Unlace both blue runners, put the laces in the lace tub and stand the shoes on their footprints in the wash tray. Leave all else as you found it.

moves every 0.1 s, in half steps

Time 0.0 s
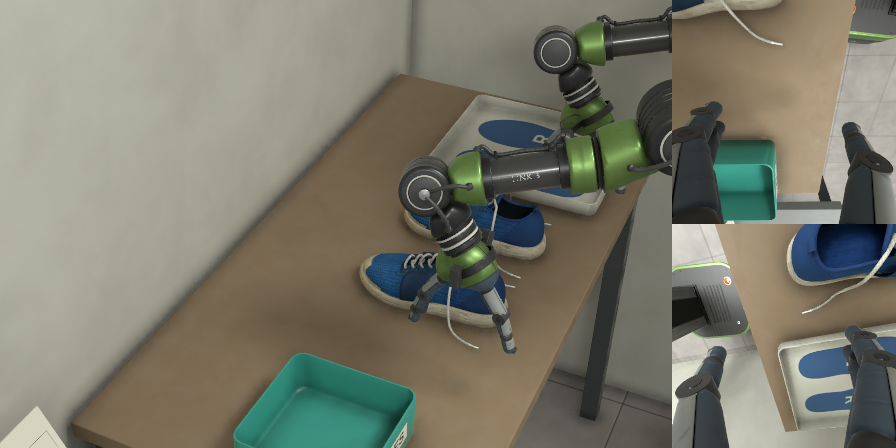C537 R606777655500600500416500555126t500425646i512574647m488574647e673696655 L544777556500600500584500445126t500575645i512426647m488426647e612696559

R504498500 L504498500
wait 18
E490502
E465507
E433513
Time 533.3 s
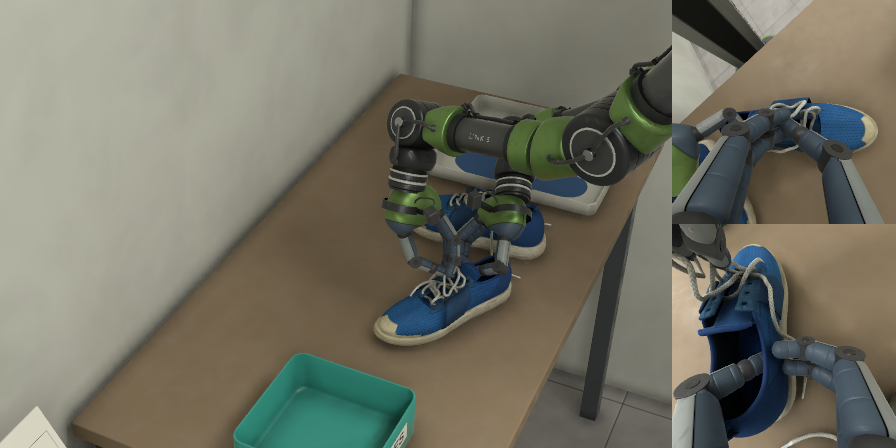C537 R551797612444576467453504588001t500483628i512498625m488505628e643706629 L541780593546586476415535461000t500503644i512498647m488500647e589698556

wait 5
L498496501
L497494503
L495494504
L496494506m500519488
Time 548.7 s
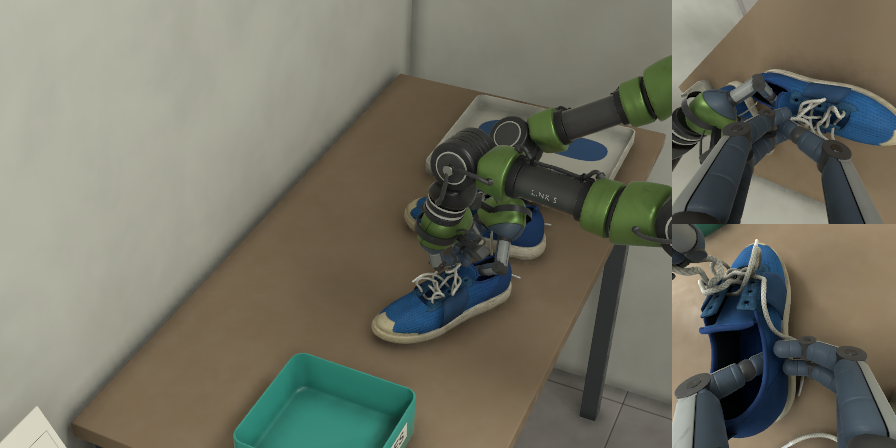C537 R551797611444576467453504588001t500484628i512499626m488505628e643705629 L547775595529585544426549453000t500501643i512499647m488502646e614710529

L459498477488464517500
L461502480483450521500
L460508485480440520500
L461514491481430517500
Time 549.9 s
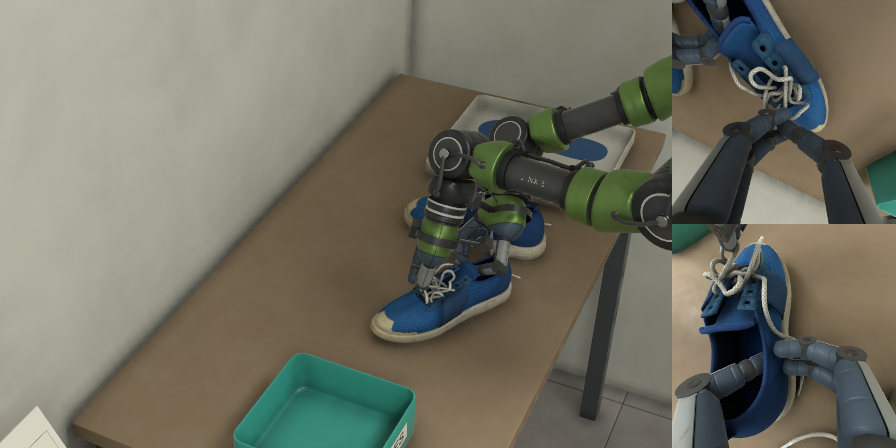C537 R551797612444576467454504589001t500484628i512500626m488505628e643705629 L531783591484594530479526406000t500501643i512499647m488502646e608709536

L491510504
L489508505
L489508505
L488508503
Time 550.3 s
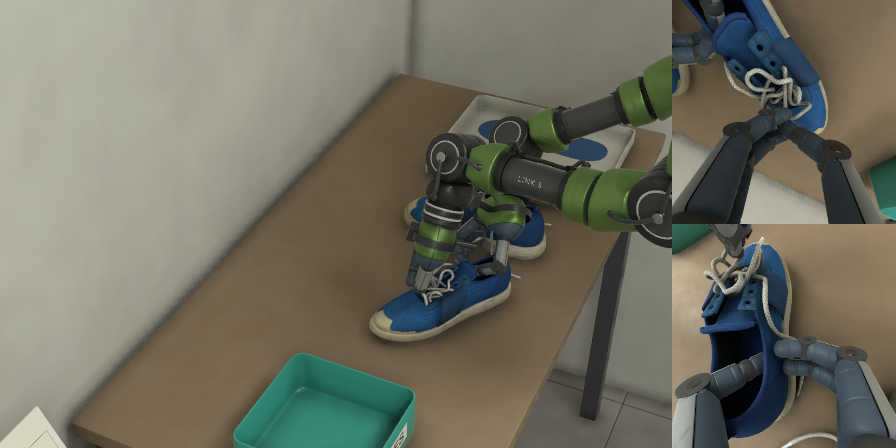C537 R551797612443576468454504589001t500484628i512500626m488506628e643705629 L531785591484594529479526406000t500501643i512500646m488502646e607709537

L486506504
L484502503501500502500
L486500502
L486496502
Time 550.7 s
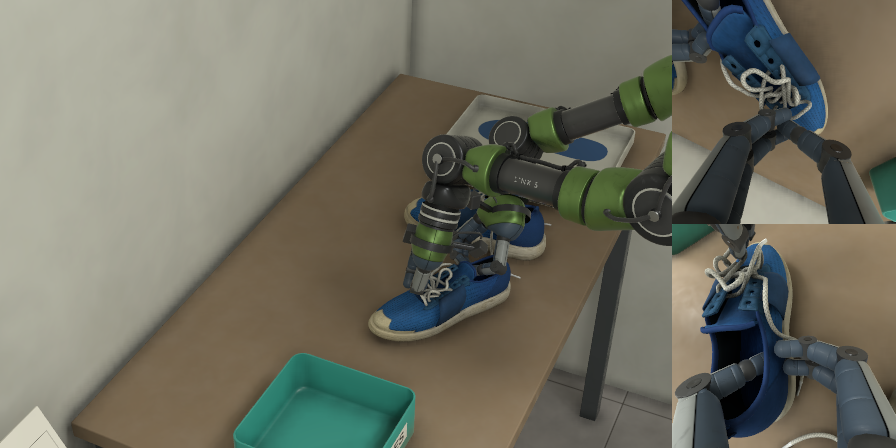C537 R551797612443576468455504589001t500485628i512500626m488506628e643705629 L530786592484594529480526406000t500501643i512500646m488502646e606708538

hold
hold
hold
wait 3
L498498501
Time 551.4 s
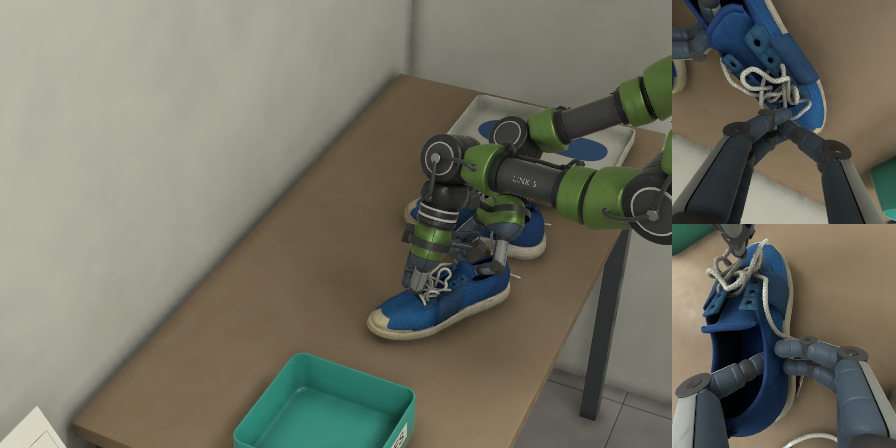C537 R551797612443576468455504589001t500485628i512500626m488506628e643705629 L529785592484594529480526406000t500501643i512500646m488502646e605708538

L503498501
L508498499
L510498498
L510498498
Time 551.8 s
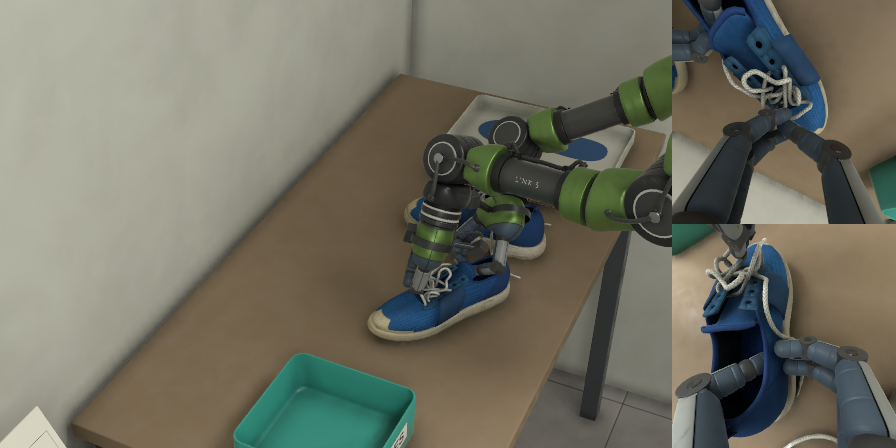C537 R551797612443576468454504589001t500485628i512500626m488506628e643705629 L530785592484594529480526406000t500501643i512500646m488502646e607708537

hold
hold
hold
hold
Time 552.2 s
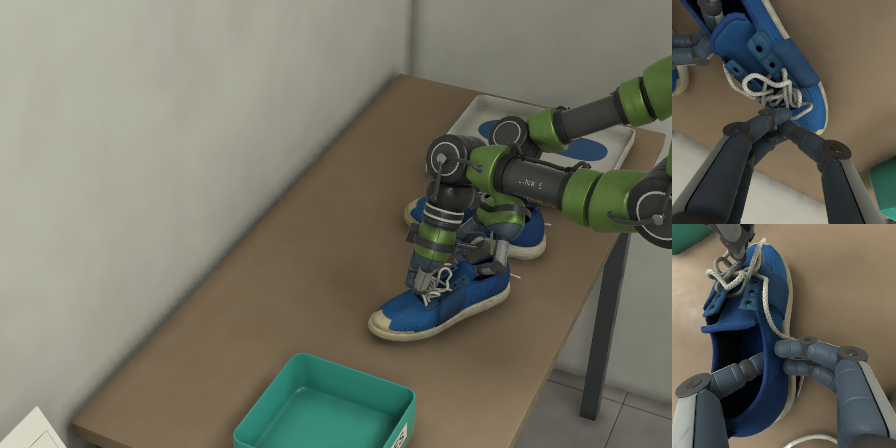C537 R551797612443575467454503589001t500485628i512500626m488506628e643705629 L531785591483594530479526406000t500501643i512500646m488502646e607709537

L500496496497520493500
L502492490493540484500
L501488487489562476500
L502488484487574471500
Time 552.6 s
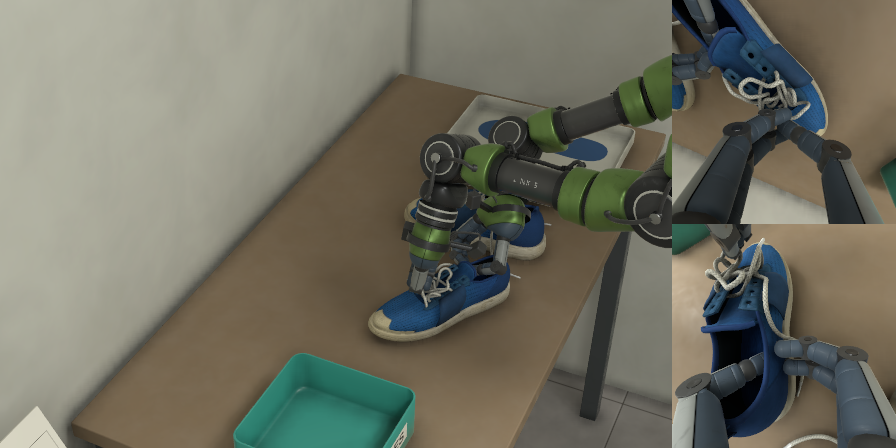C537 R551797612443575467454503589001t500485628i512500626m488506628e643705629 L531784590495596529465525410000t500501643i512500646m488502646e606708537

L502486484486580469500
L503486483485582467500
L503486483484582470500
L505488482483578472500
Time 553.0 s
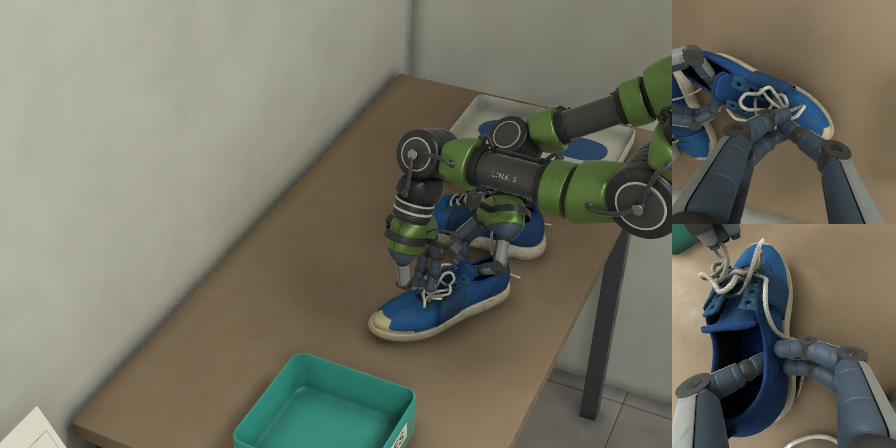C537 R551797612443575467453503588001t500485628i512500626m488506628e643705629 L532782588522596517434528430000t500501643i512500646m488502646e600706540

L507490481481568482500
L511494482481558491500
L514496483479550498500
L514498483480546500500
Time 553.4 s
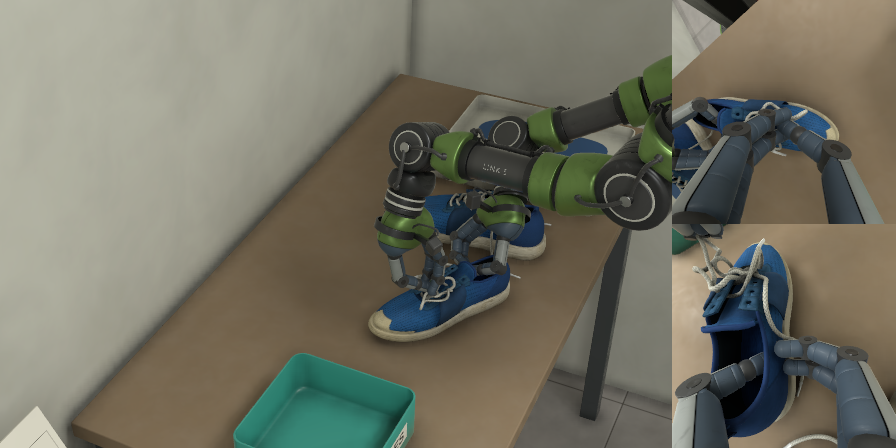C537 R551797612443576467453504588001t500485628i512500626m488506628e643705629 L534781584532595498416528454000t500501643i512499646m488502646e598705543

L514500483480546500500
L514500483480546500500
L515500484481544502500
L518500485484542503500
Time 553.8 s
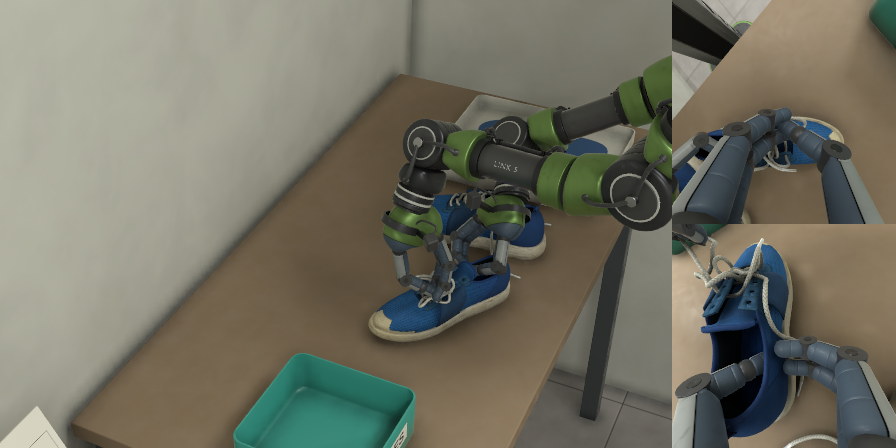C537 R551797612443575467453503588001t500485628i512500626m488506628e643705629 L536781581529593480406524474000t500501643i512499646m488502646e600706543

L519502485485538505500
L519502483487536506500
L517502484489530505500
L517502484491528504500
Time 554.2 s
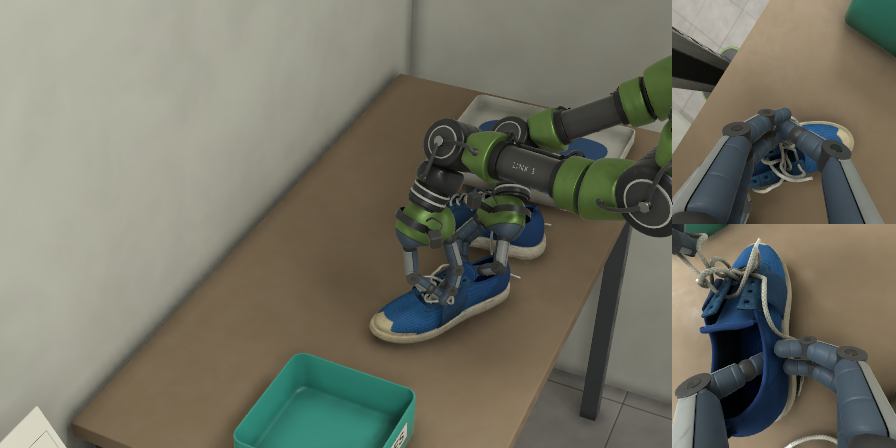C537 R551796611443575467453503588001t500484628i512500626m488506629e643706629 L539782579522592468402520492000t500501643i512499646m488502646e605707541

L515502484491524504500
L512502483493522503500
L510502482495516502500
L505500482495510502500
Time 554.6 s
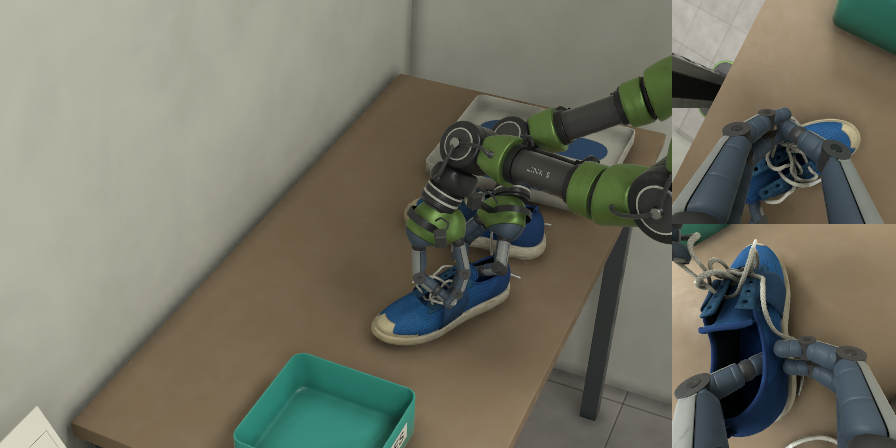C537 R551796611443575467452503588001t500484628i512499626m488506629e643705629 L541782578515592463402518504000t500501643i512499646m488502645e608709538

L502498479
Rt500516490 L499496478m500518489
hold
hold
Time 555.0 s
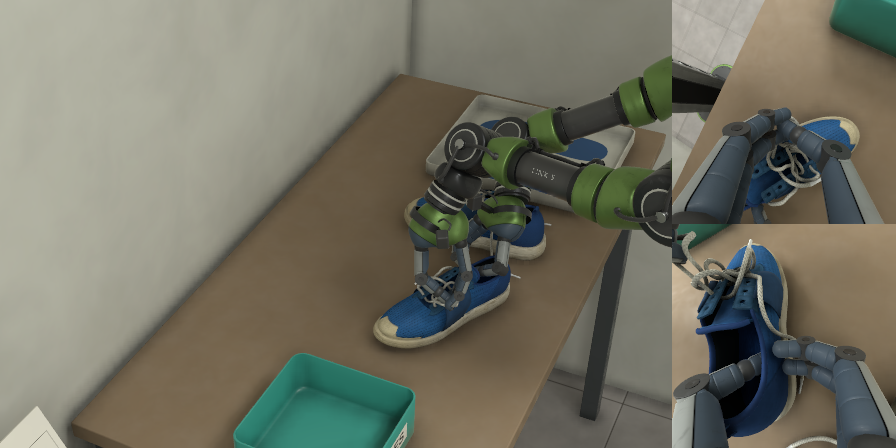C537 R551796611443575466452503588001t500483628i512498626m488505629e643705628 L541782577514591462402517505000t500501643i512499647m488502645e610709537

hold
hold
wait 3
L498496486
L497496484
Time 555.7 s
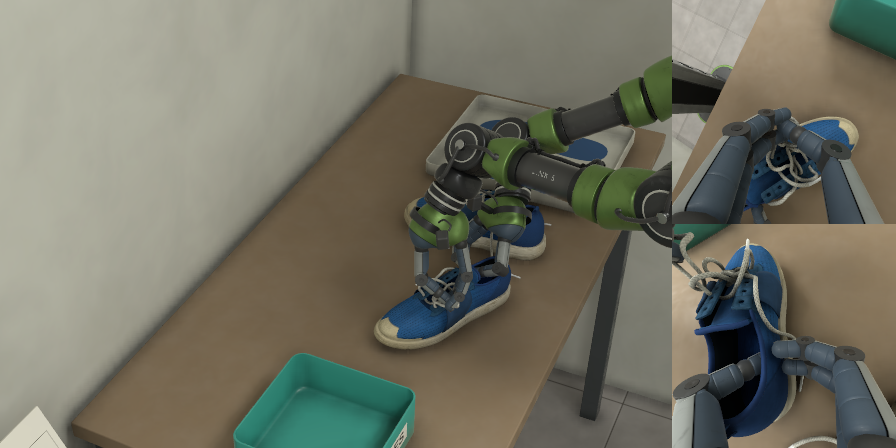C537 R551797610443575467453503588001t500483628i512498626m488505629e643705628 L541782577514591462402517505000t500501643i512499647m488502645e610709537

L498496481
L497496479
hold
hold
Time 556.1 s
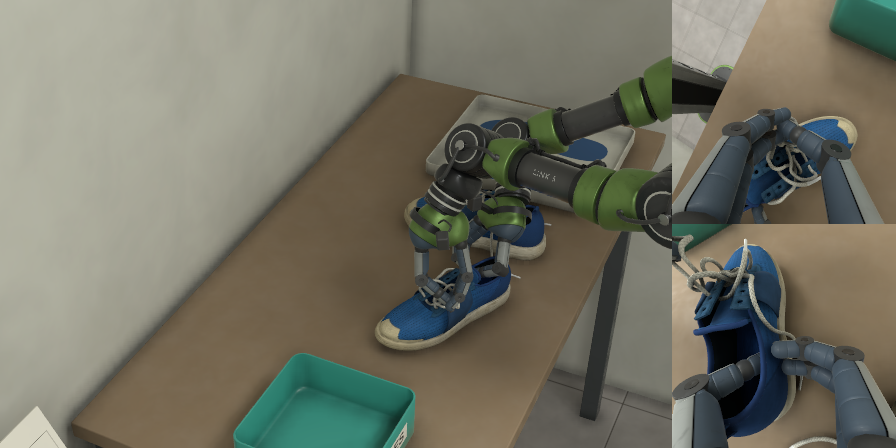C537 R551797610443575467453503588001t500482628i512497625m488504629e643706628 L541782576514591462402517505000t500501643i512499647m488502645e610709536

hold
hold
hold
hold
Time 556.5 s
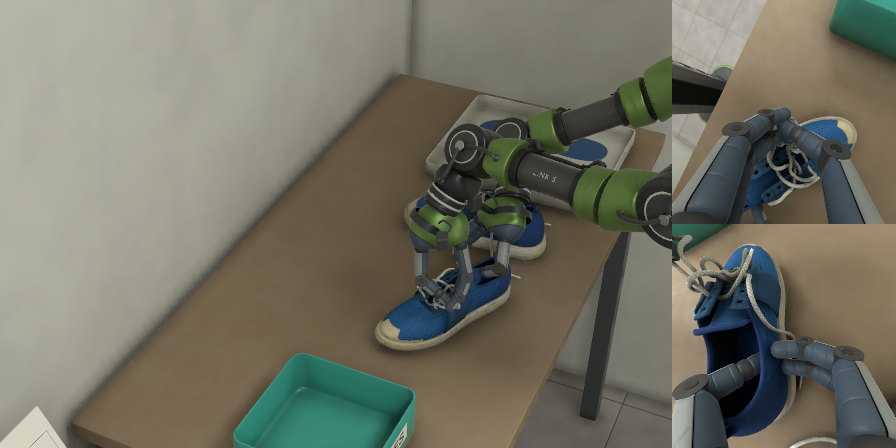C537 R551797610443575467453503588001t500482628i512497625m488504629e643706628 L541782576514591462402517505000t500501643i512499647m488502645e610709536

hold
hold
hold
L498498486
L497498484
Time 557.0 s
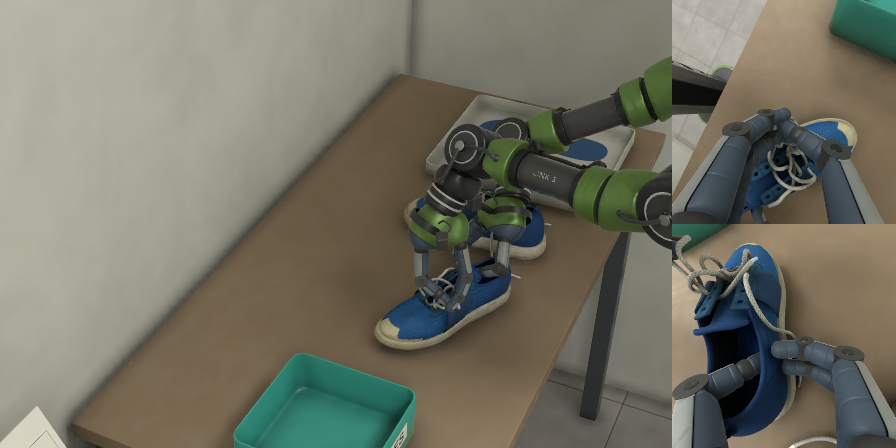C537 R551797610443575467453503588001t500482628i512497625m488504629e643706628 L541781575514591462402517505000t500501643i512499647m488502645e610709536

L497498484
L498498481
L498496481
L498496481
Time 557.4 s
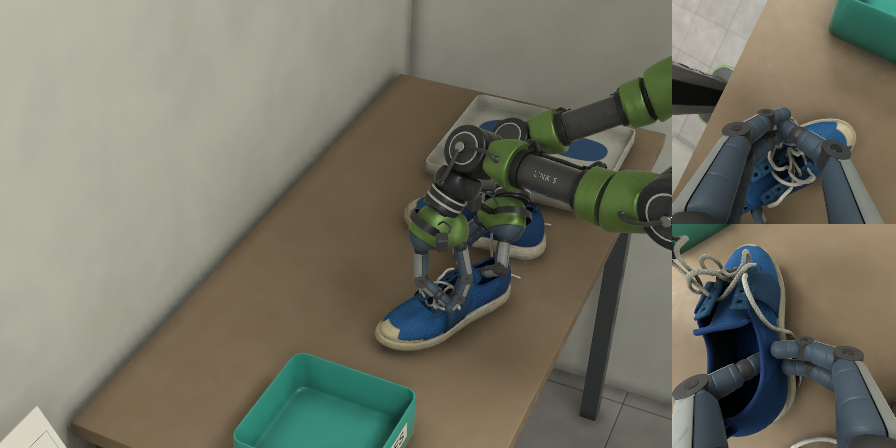C537 R551797610443575467453503588001t500482629i512497625m488504629e643706628 L541781575514591462402517505000t500501643i512499647m488502645e610709536

L498496481
L497496479
L497496479
L496496477
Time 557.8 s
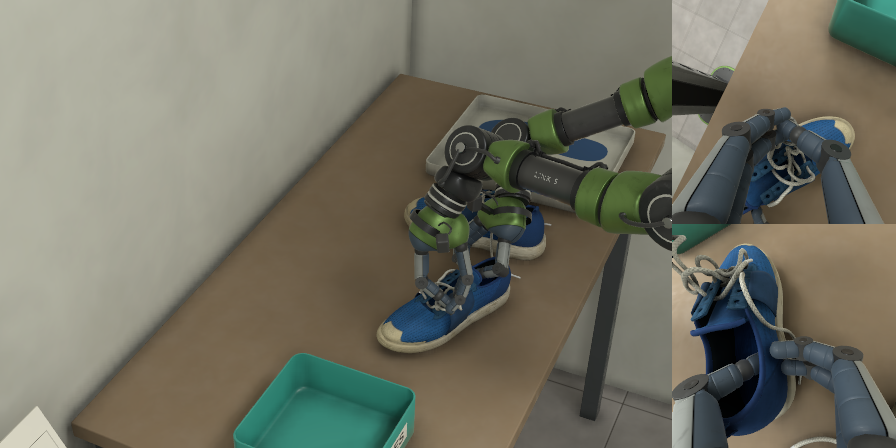C537 R551797610443575467453503588001t500481629i512496624m488504628e643706628 L541781574514592462402517505000t500501643i512498647m488502645e611709535

hold
L496496477
Rt500519488
hold
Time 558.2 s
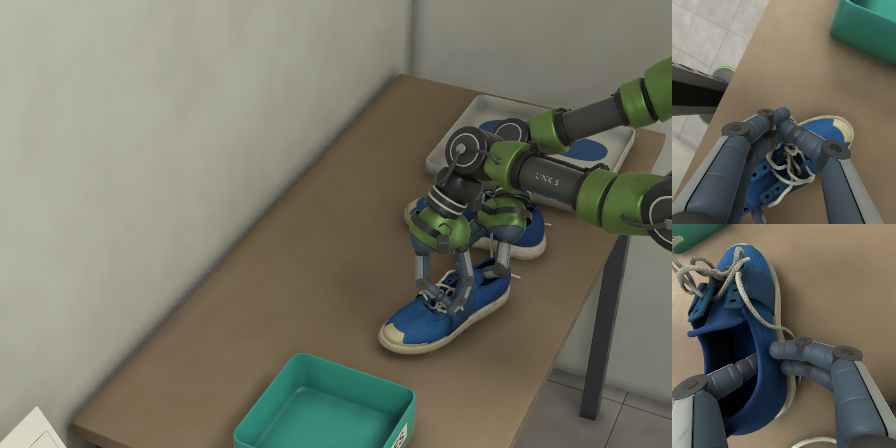C537 R551797610443575467453503588002t500481629i512496624m488503628e643706628 L541781573514592462402517505000t500500643i512498647m488502645e611709535

hold
hold
hold
hold
L496498491
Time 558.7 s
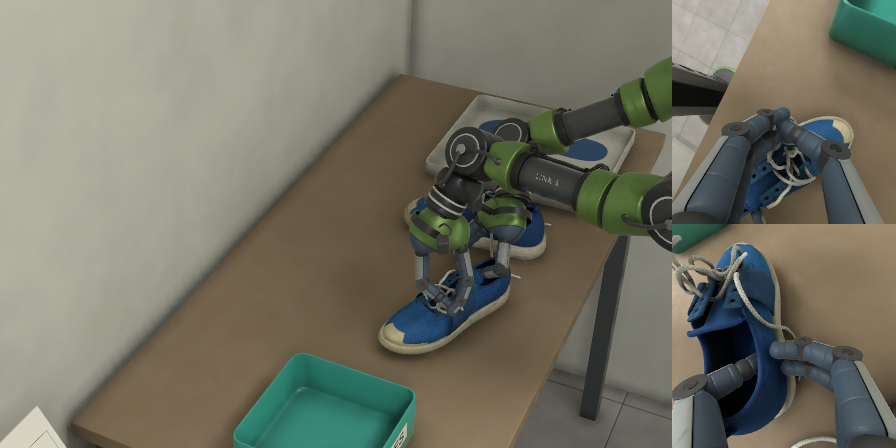C537 R551797610443575467453503588001t500481629i512496624m488503628e643706628 L541781573514591462402517505000t500500643i512498647m488502645e611710535

L497500497
L498500505
L499502512
L499504518
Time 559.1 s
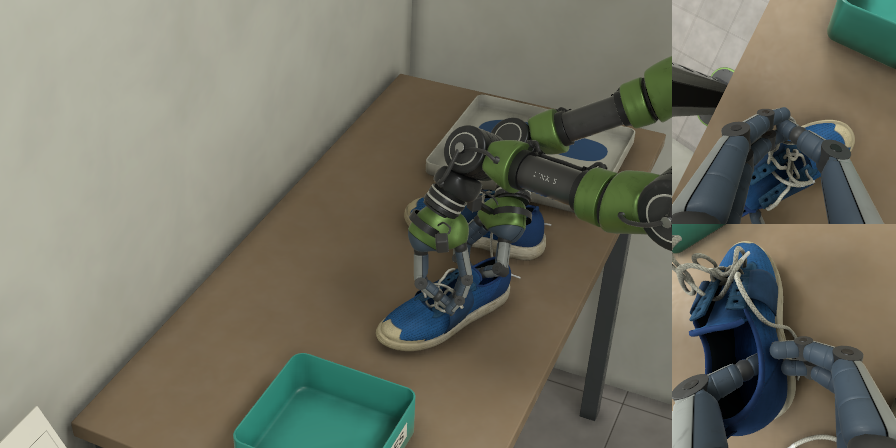C537 R551797611443576467454503588001t500482629i512496624m488504628e643706628 L541781574514591461402517505000t500500643i512498647m488502645e610709536

L501504522
Rt500518489 L502504523500500500500
L501504522
hold
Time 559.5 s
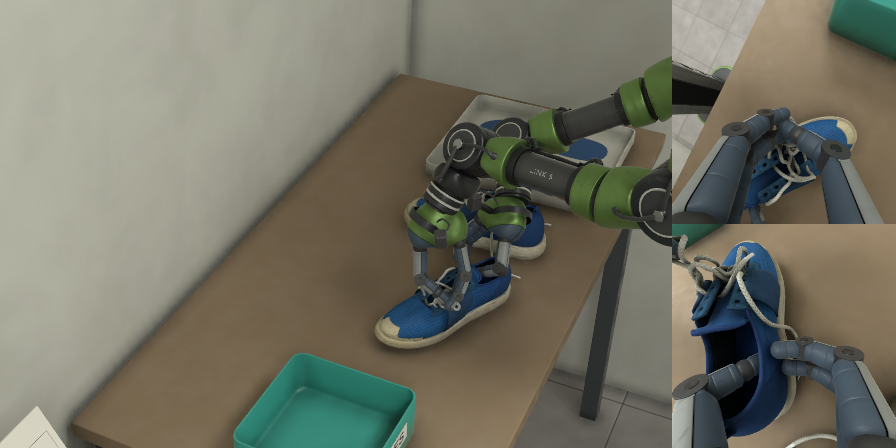C537 R551797611444576467454504589001t500482628i512497625m488504628e643706629 L541782577514591461402517505000t500500643i512498647m488502645e609709538

L501502508
hold
hold
hold
L502492504509484496500
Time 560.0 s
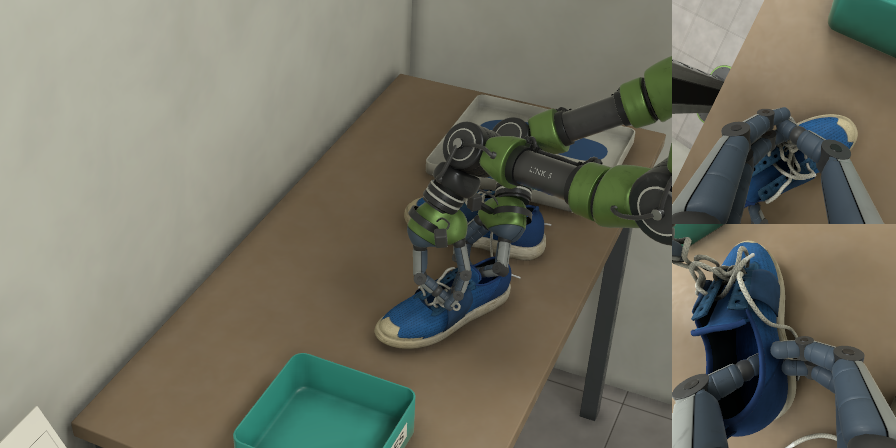C537 R551797611444576467454504589001t500482628i512497625m488504628e643706629 L541782578514591461402517505000t500500643i512498647m488502645e608709538

L501486506519468494500
L500476509531448491500
L499472512537438490500
L500472515534440489500
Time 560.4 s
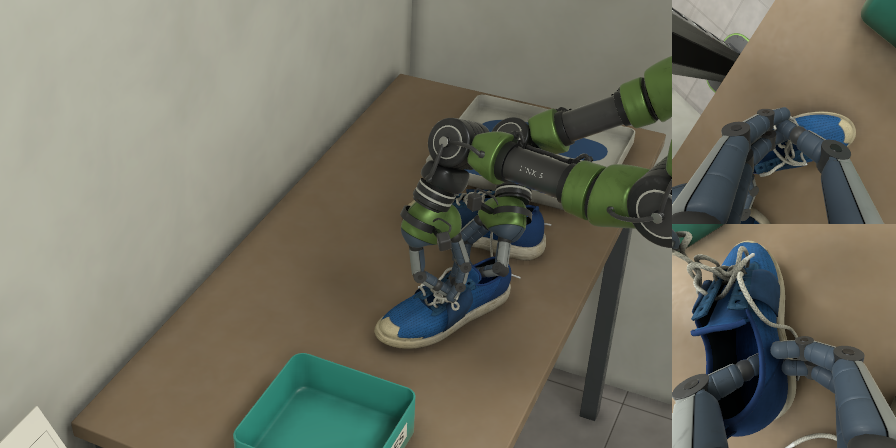C537 R551797611444576467454504589001t500482628i512497625m488504628e643706629 L541779580526595482404523482000t500500643i512498647m488502645e607708537

L498476521529450491500
L496480526519468494500
L492482532
L491484535
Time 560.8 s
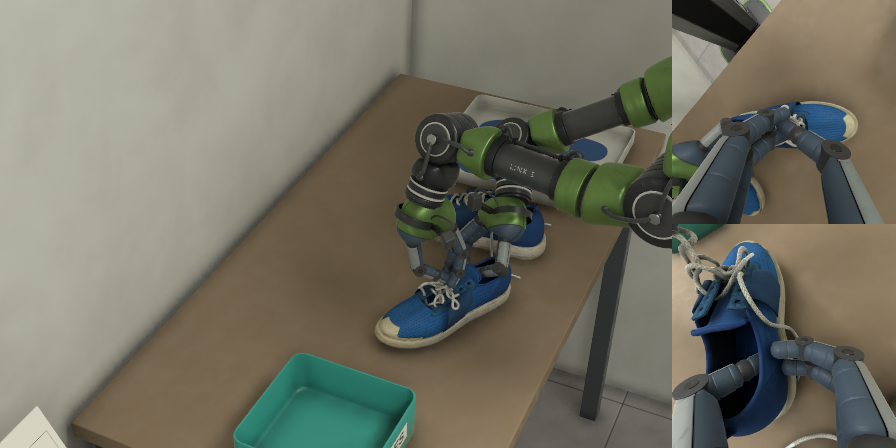C537 R551797611444576467454504589001t500482628i512497625m488504628e643706629 L540776584532595497410529468000t500500643i512498647m488502645e606708537

L490486537
L490488537
L490490535500496500500
L489492534503488501500
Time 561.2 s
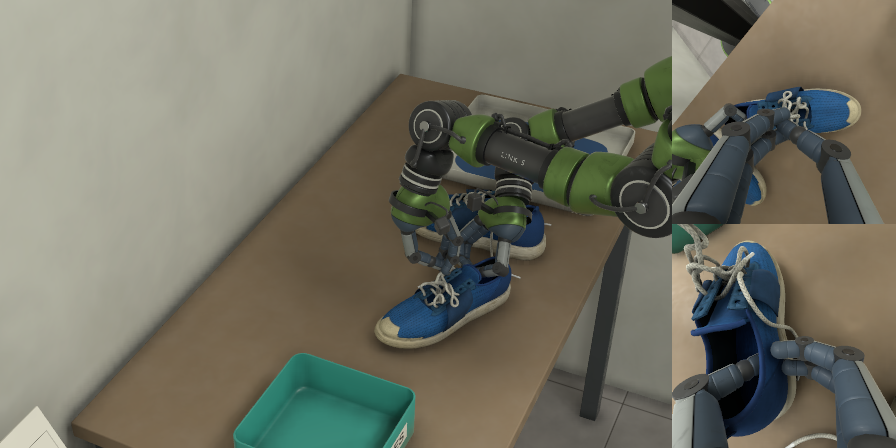C537 R551797611444576467454504589001t500482628i512497625m488504628e643706629 L538774590532595498410529467000t500500643i512498647m488502645e602707541

L490498531504482500500
L491500528504478500500
L490502526504478500500
L492502521504480500500
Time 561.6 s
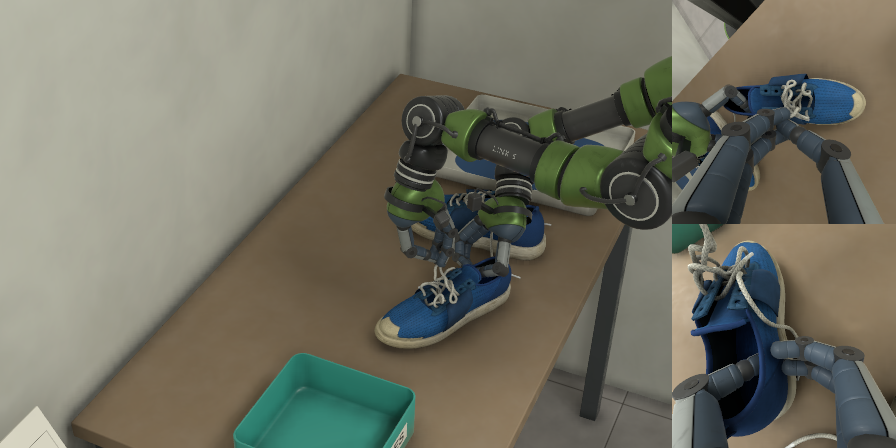C537 R551797611444576467454504589001t500482628i512497625m488504628e643706629 L537774594531595504415530458000t500500643i512498647m488502645e600706543

L492504521503484501500
L494506520503490501500
L496510520
L496510520
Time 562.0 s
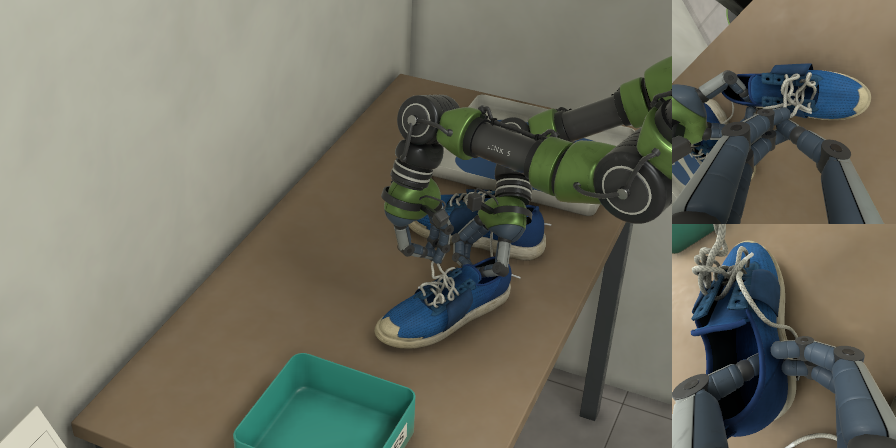C537 R551797611444576467454504589001t500482628i512497625m488504628e643706629 L536775597531595507417530453000t500500643i512498647m488502645e598705545

L496512520
L494510520
L495512518
hold
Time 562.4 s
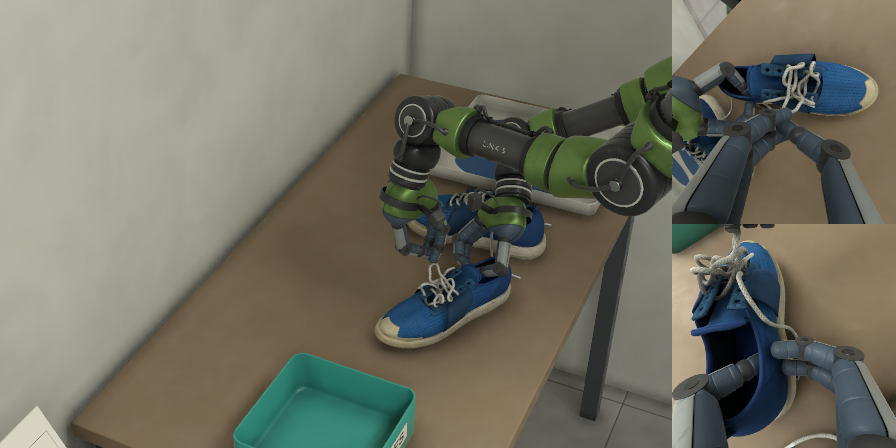C537 R551797611444576467454504589001t500482628i512497625m488504628e643706629 L535777600531595507417530453000t500500643i512501646m488502645e596703548

Lt500480487
hold
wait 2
L501500502t500505503i500495501m500494501
hold
